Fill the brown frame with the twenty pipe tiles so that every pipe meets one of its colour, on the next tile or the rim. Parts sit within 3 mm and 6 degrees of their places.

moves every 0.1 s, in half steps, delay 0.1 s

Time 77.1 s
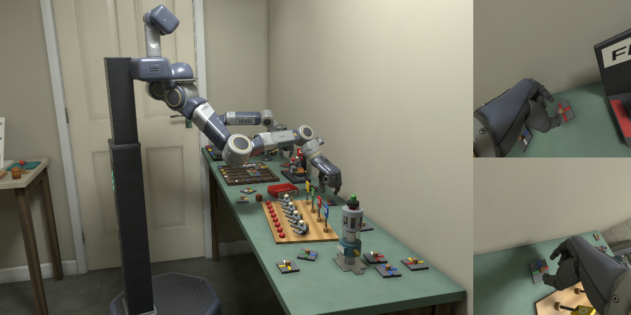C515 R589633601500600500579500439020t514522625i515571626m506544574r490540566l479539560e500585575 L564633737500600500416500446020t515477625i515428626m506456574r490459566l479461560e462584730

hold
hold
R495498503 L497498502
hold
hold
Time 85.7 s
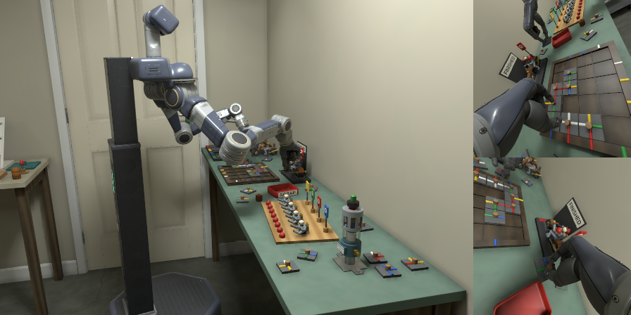C515 R552623656500600499540501592003t516533624i516557626m507545564r490542557l478541552e499580569 L513626728500600499429501570020t515478624i515429626m506457574r490459565l478461559e426602741

R451510576502426499500e545490566 L426502582501428502500
R455514578500426500500e548488581 L435512571501438502500
R457516582500424500500e547486597 L446524558501450502500
R461520584500424500500e540484612 L463534541501464502500
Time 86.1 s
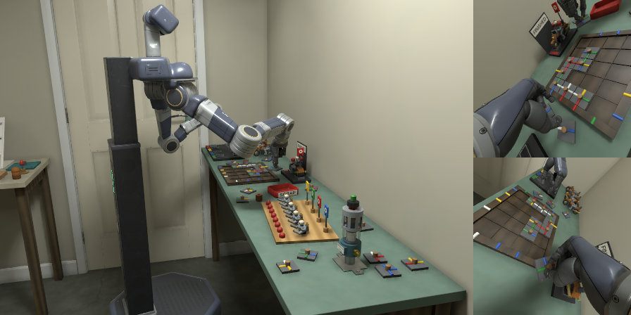C515 R542626673500600500483500599003t516533624i516557626m507545564r490542557l478541552e509578583 L497626746500600499403500524020t515478624i515429626m506457574r490460566l478461559e410611728

R466524580503424500500e531480623 L477534523501478502500
R470528565503434500500 L488522511
R479528549502446499500 L495508503503498500500
R484526533499458498500
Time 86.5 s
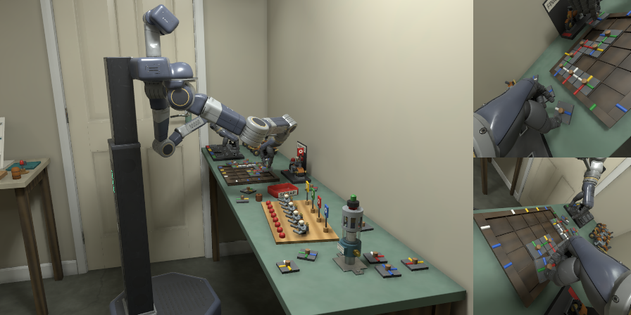C515 R535631691499600501434499575003t516533624i516557626m507545564r490542557l478541552e516574608 L492633752500600499400500505020t515478624i515429626m506457574r490460566l478461559e407613719

R489518520500472500500t500508498
R493510507502486499500
hold
hold
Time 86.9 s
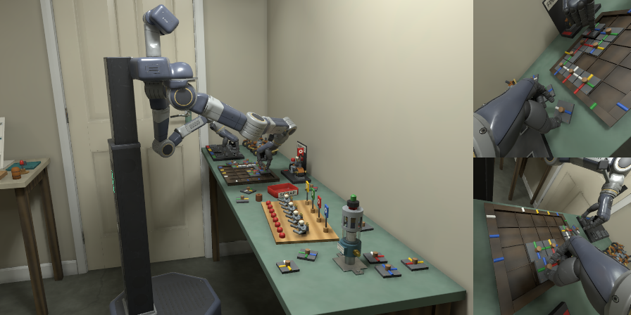C515 R532636696499600500418499558003t515533624i516557626m507545564r490542557l478541552e515572621 L492633752500600500400500504020t515478624i515429626m506457574r490460566l478461559e407613719

R500500497500500500500
hold
hold
hold
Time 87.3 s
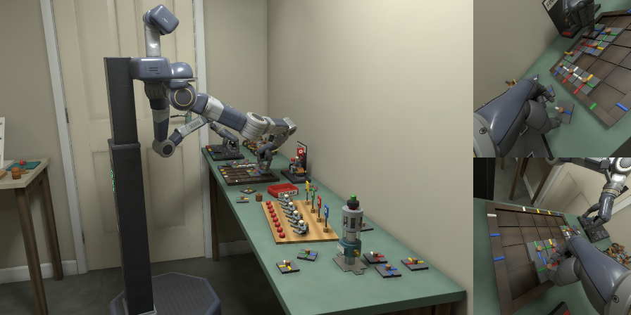C515 R532636696499600501418499557003t515533624i516557626m507545564r490542557l478541552e515572621 L492633752500600500400500505020t515478624i515429626m506457574r490460566l478461559e407613719

hold
L498498497
R499498496 L499498496
hold
hold
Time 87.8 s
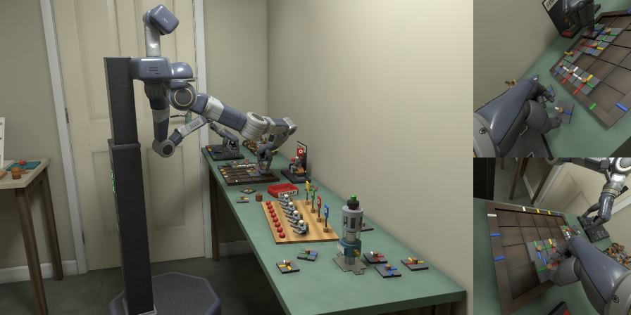C515 R533636696500600500418499558003t515533624i516557626m507545564r490542557l478541552e515572621 L492633752500600500400500505020t515478624i515429626m506457574r490460566l478461559e407613718

hold
R503506498493498505500 L499516498t500495500i500507499
R505510497489498508500 L500532500
R502508499492498506500 L498534501i500506500
R498506501 L497526500499500498500t500496500i500504500
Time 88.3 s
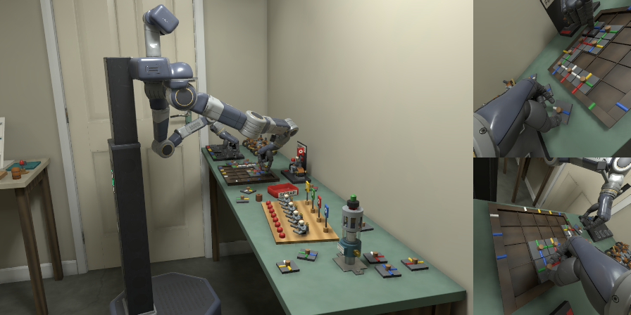C515 R533637695496600496418499557003t515533624i516557626m507545564r490542557l478541552e515571626 L492637752500600501400500505014t515474624i515433625m506457574r490460566l478461559e407613717

R500504503 L498516497t500496500i500504500
R502500503502500499500 L498508497t500496500i501506500
R501500502505500497500 L499502498t500496500
R499504498508500494500 Lt500496500i501505500
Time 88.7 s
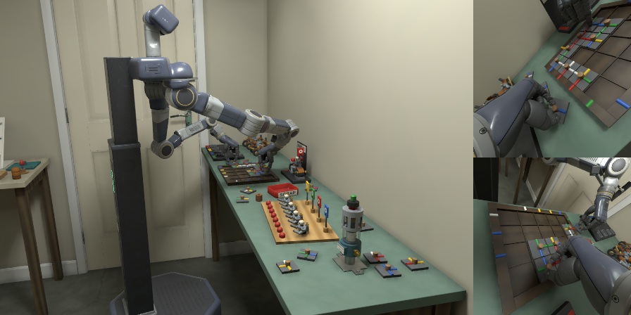C515 R533638696495600495417499556003t515533624i516557626m507545564r490542557l478541552e514570629 L492641752500600500400500505007t515470624i515438625m506457574r490460566l478461559e406614714

R498504494508502494500 Lt499496500i500505500
R497502492507502495500 Lt500499500i500501500
L499490498t500495498i500505498m500500499r500500499
R499500496502500499500 L499480498t501493498i501507497m500500497r500500497l501500497
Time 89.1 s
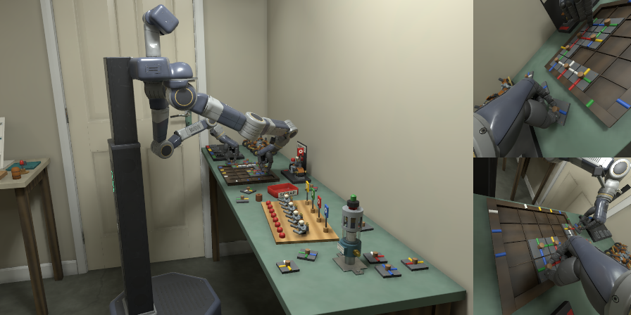C515 R533639696499600500418499557003t515533624i516558626m507545564r490542557l478541552e514573623 L492641752500600500400500505003t515468625i516442626m506457574r490460566l478461559e406614715

Ri501491497 L499468498
L499464498t501492498i501508498m500500497r500500497
L499474498i501507498m500500497r500500497l500500498
R499500498 Lm500500497l500500498
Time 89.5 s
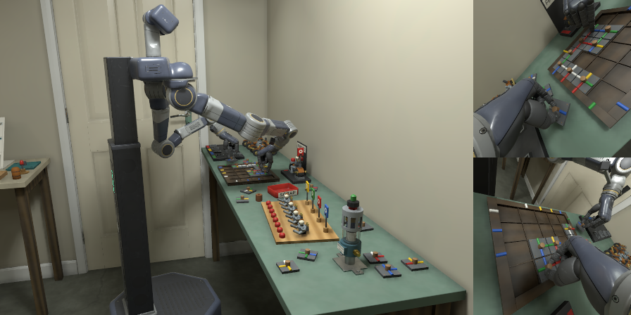C515 R533639695499600501418499557003t515533624i516558626m507545564r490542557l478541552e514573622 L492635752500600500400500505002t515467624i516443625m506457572r490460563l479461556e407613717

Lm500500497r500500497l500499498
hold
Rt500505499i501493498 Lm500500497r500499498l500499498
R499498498t500502499i500498499
Rt500499500i500501500
Rt500498500i500502500 Lm500499498r499499499l500499499
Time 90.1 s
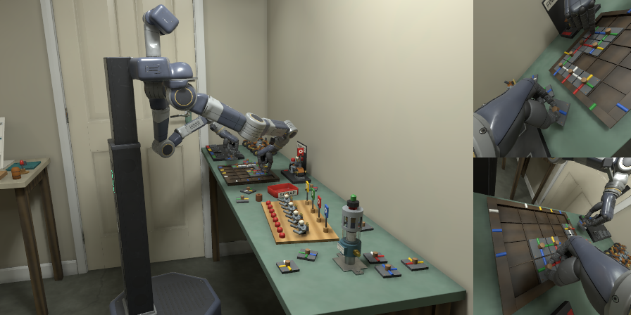C515 R533639696499600501418499557004t515533624i516559626m507545564r490542557l478541552e514573622 L492634752500600500400500505003t515467624i516443625m506456566r490459558l478459553e407613718

R499496498t500497500i500503500 L500496497
R498494497t500495500i499504500 L506488488500490500500
R498492497t500489500i499512499m500501503r500499504l501498502 L513478476500480500500
R498484497t500493500m500499507l501498503 L522478462500468500500
R499476496500502500500i500507500m500499505l500499505 L533484452500456500500
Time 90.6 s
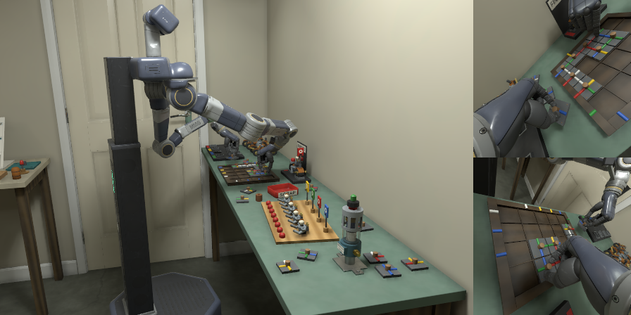C515 R533638695499600501418499557013t515527624i515564626m507545565r490542558l478541553e515573622 L494632750500600500400500497003t515467624i516443625m506455565r490458558l478459552e407613717

R504474482500512500500i500502500m500500503r500500502l500500504e511494470 L542490438500444500500
R509476464500524500500m500500502r500500502l500500503e512500440 L548496429500436500500
R518476443498538501500r500500502 L552498424502432499500
R525476424500550503500m499500502r500500502l501500502 L551500427502432499500
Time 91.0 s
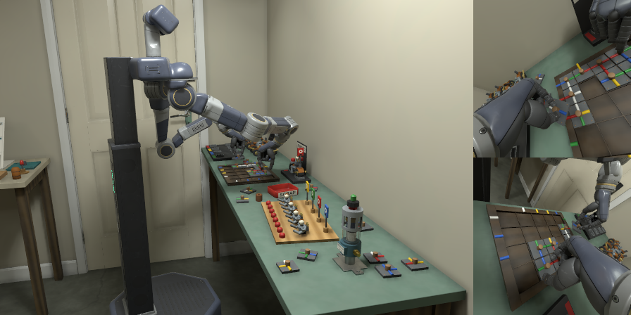C515 R535633692500600501423499564020t515523624i515571625m507544570r490541562l478539558e516572614 L503630737499600500409499458003t515467624i516443625m506455565r490458558l478459552e410614716

R534478403500564503500m499500502r500500502 L544506437500438497500
R544480388497574502500e465516371 L536514447500450497500
R547484390497574502500m500500502r500499501e460510388 L526524460500464497500
R552488400498570504500r500499501e458510412 L516528474499474498500
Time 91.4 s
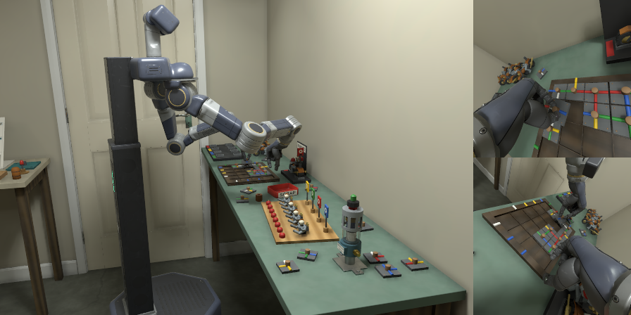C515 R543628671498600500461499592020t515523624i515571625m506544573r490541565l479539560e511577587 L513632723500600501437501422003t515467624i516443625m506455565r490458558l478459552e425610723

R560492401499572506500m500500501e458508430 L506518488500486500500
R569494400499574506500e460502440 L500504497500496500500
R572496398499576506500
R574498396499578506500
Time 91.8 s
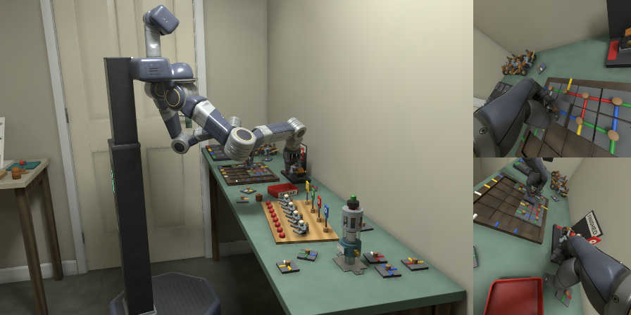C515 R556627648494600501516500599020t515523624i515572625m506544574r490540566l479539560e501579569 L515636719500600502447502415003t515467624i516443625m506455565r490458558l478459552e430609722

R575498395499578506500e474496467
R575498395501578504500e483490473
R574498396502578503500e485492479
R571498396502578503500e491492484
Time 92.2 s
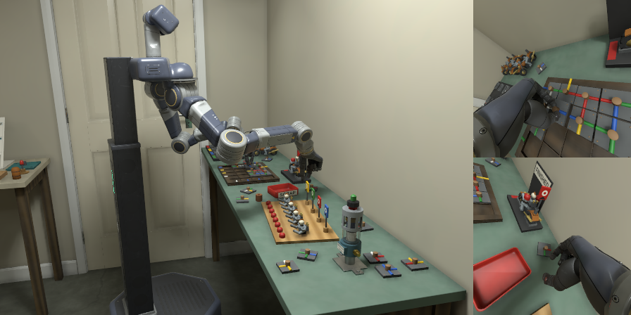C515 R573627625492599506569501572020t515523624i515572625m506544574r490540566l479539560e494578561 L515636719501600501447502415003t515467624i516443625m506455565r490458558l478459552e430609722

R561500396502574503500e492494489
R552500397504572502500e493496490
R544504393504574499500e491498491
R540506383504576499500e491500494
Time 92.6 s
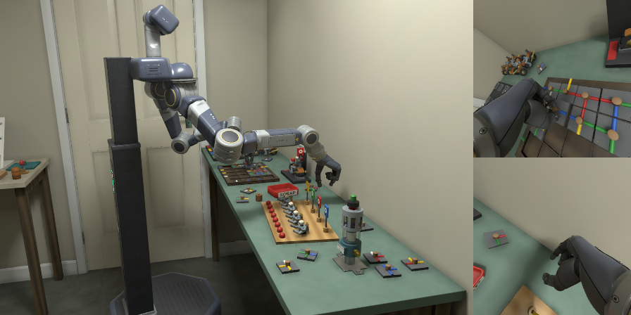C515 R587627602494599514597502523020t515523624i515572625m506544574r490540566l479539560e492577558 L515636719500600501447501415003t515467624i516443625m506455565r490458558l478459552e430609722

R535506380505578497500e496500498
R532508379505580497500e505498504
R532510379504580495500e517494510
R530512383504578495500e529490516
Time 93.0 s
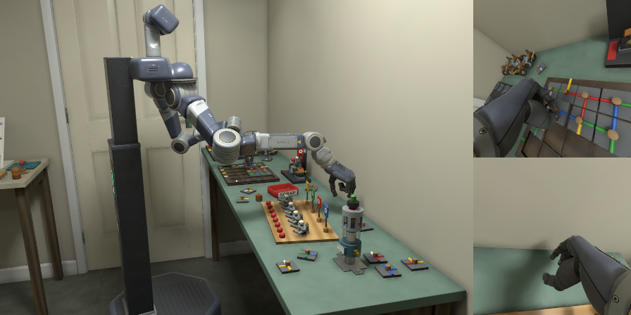C515 R596629575505598519593502464020t515523624i515572625m506544574r490540566l479539560e491577557 L515636719501600501447502415003t515467624i516443625m506455565r490458558l478459552e430609722

R526510398502568496500e535486522
R522510416499556496500e538484527
R516508440499542496500
R510506459500530497500
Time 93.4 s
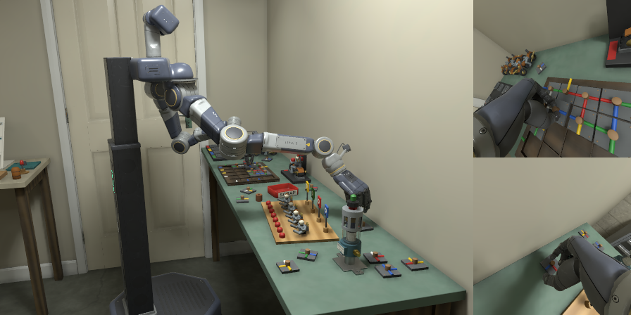C515 R603632551517597515563501422020t515523624i515572625m506544574r490540566l479539560e498574561 L515636719500600501447501415003t515467624i516443625m506455565r490458558l478459552e430609722

R503502480499516498500
hold
hold
R497498502500500500500
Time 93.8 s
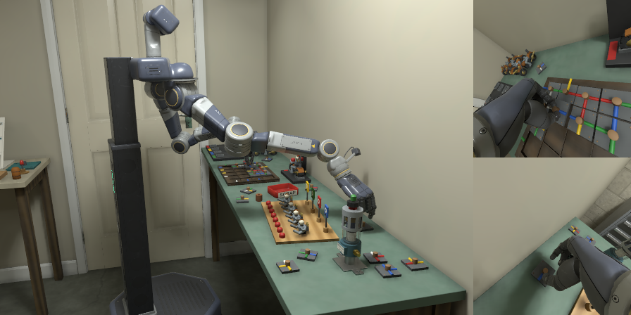C515 R604633545521597512552500414020t515523624i515572625m506544574r490540566l479539560e501572564 L515636719500600501447501415003t515467624i516443625m506455565r490458558l478459552e430609722

hold
L498500504
hold
L497500502
hold
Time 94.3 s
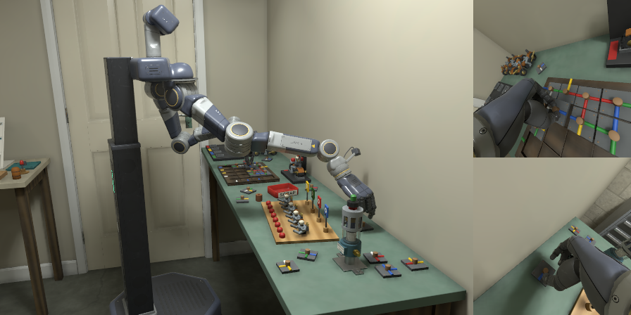C515 R604633545520597512552500414020t515523624i515572625m506544574r490540566l479539560e501572564 L515636720500600501447501415003t515467624i516443625m506455565r490458558l478459552e430609722

hold
R496514501t500504500i500496500 L498506497505498507500
R496528501t500505500i500495500 L495514493506498513500
R497532502i500495500 L497512495504500509500
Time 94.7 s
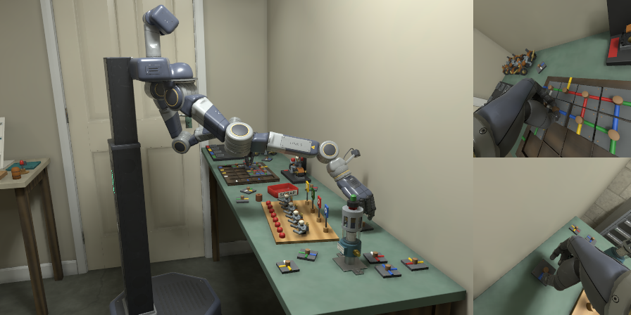C515 R604636545520597512552500414017t515525624i515570625m506544574r490540566l479539560e501573565 L515637719497600504447502415003t515467624i516443625m506455565r490458558l478459552e431609723

R497526502t500504500i500495500 L499508498
R497514502t500504500i500495500 L502504499
R496506501t500504500i500495500 L503502498
Rt500504500i500495500 L500502500497500495500
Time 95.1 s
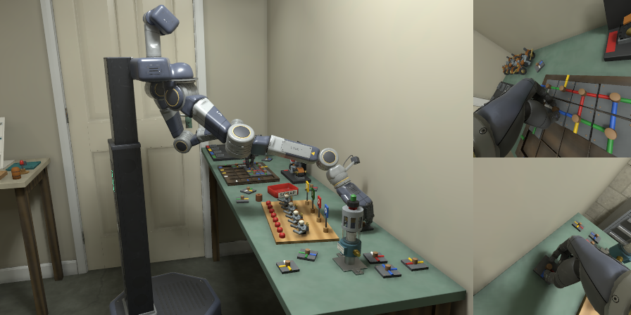C515 R604641545520597512552500414009t515530624i515564626m506544574r490540566l479539560e502575567 L515639718494600505447501415003t515467624i516443626m506455565r490458558l478459552e433608722

Rt500504500i500495500 L497502502494500492500
Rt500504500i500494500 L494502502496500491500
R498496501t500504500i501494500 L492502503497500492500
R498488501t500502499i500496499
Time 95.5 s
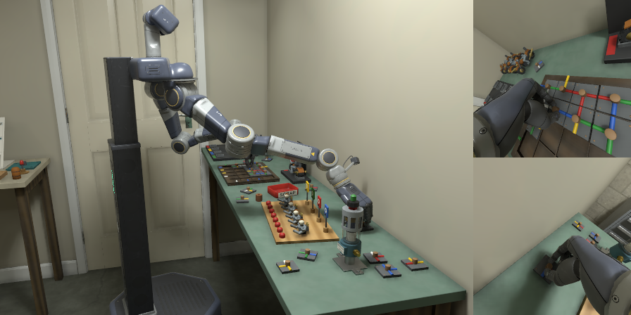C515 R604641545520597512552500414004t515533625i516559626m506544574r490540566l479539560e502575567 L515639718500600502447501415003t515467624i516443626m506455565r490458558l478459552e430609722

R497480502t501507498i501493497m500500498r500500498l500500498
R496466501m500500497r500500497
R496460501t501510498i501492498l501500497
R497472500m500500497r500500497
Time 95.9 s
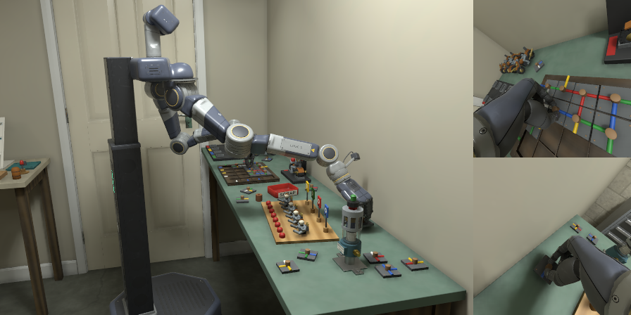C515 R604636545521597512551500414003t515533624i516558625m506544572r490540563l479539558e501574566 L515639719500600501447501415003t515467624i516443626m506455565r490458558l478459552e429610721

Ri501492498m500500497r500500497l501501497
Rt501508498i502491497m500500497
R497498502m500500497r500500497l500500498
R496496505500498500500m500500497r500501498l500500498 Lt500494498i501505498
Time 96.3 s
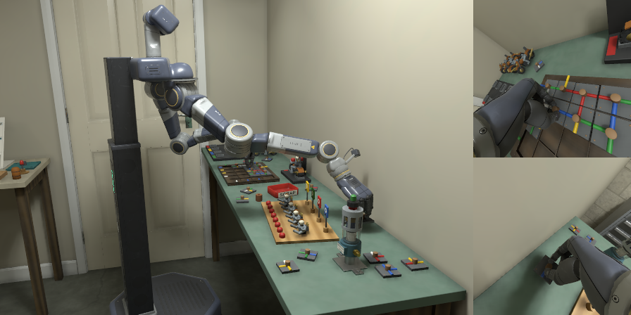C515 R604634545521597512552500414002t515534625i516558626m506544568r490540560l479540555e501573564 L515639719500600501447501415003t515467624i516443626m506455565r490458558l478459552e429610721

R491486519500490500500 L497500502t500498500i500502500
R485476535500478500500m500500497r500501499l500501499e477504477 L497498502t500501500i500499500
R480470555500466500500e468506471 Lt500502500i500498500
R476468573502456499500r500501499l500501499e466510473 Lt500503500i500497500
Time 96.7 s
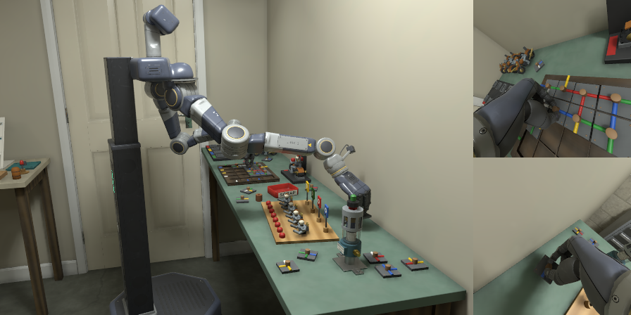C515 R602631550519597514561500421002t515534625i517558626m506544565r490541558l478540553e498574562 L515639719500600501447501415005t515468625i516442626m506455565r490458558l478459552e429610721

R470468592502446499500e464514477 L498496501t500504500i499496500
R464470609500438500500e467512481 L498492501t500509500i499488500m500500502r500500502l500501502
R462472615500436500500e476508487 L498484501t500507500m500501507l501503503
R462476615500436500500e487504492 L499476498r500501506l500501503
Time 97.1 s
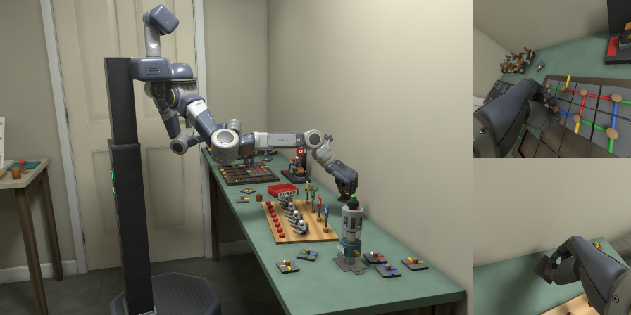C515 R596624572512597521588499453002t515534625i517558626m506544564r490542558l478541552e490577556 L515638719500600501447501415015t515474624i515434626m506455566r490458559l478459553e429609722

R460480617500434500500e495500496 L497466492500504500500i500498500m500499504
R459482615503434500500e503500500 L496460481500510500500m500500502r500501505l500500502
R454484608503438500500e505500504 L493456456500522500500m500500502r500500502
R450488602502438499500e507502507 L490456431500534500500r500500502l501500502
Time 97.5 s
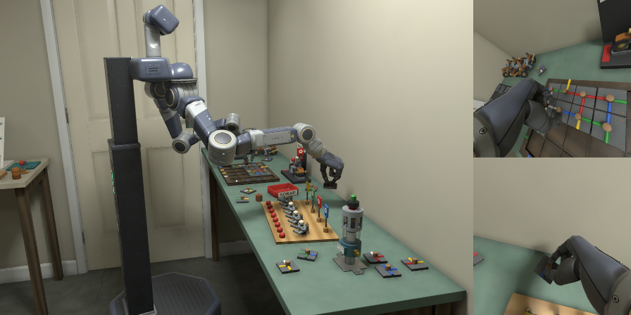C515 R587621597501597524600499501002t515534625i517558626m506544564r490542558l478541552e487577555 L514631715500600501443501418020t515477624i515429626m506456572r490460564l478460556e431609722

R440494599500438500500e507504510 L489472405500546500500m500500502l501500502
R433500599501436502500e509506513 L486492387498554501500e507500495
R427502598503434500500e513508515 L486498380498558501500l500500502e508500494
R424504598502434499500e515508518 L488498379499560498500e514498492
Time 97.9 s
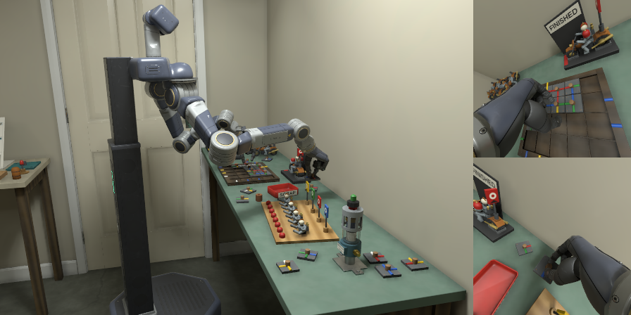C515 R573620619489597522588499547002t515534625i517558626m506544564r490542558l478541552e488578556 L512626693500600501417501444020t515477624i515429626m506456574r490460566l479461558e433608721

R422506597502436499500e523506525 L488500379499560498500
R422506597501436502500 L486500380498558501500
R422508594501434502500t502508497i500492497 L486498380498558501500
R422510594502434499500 L488498379497560500500
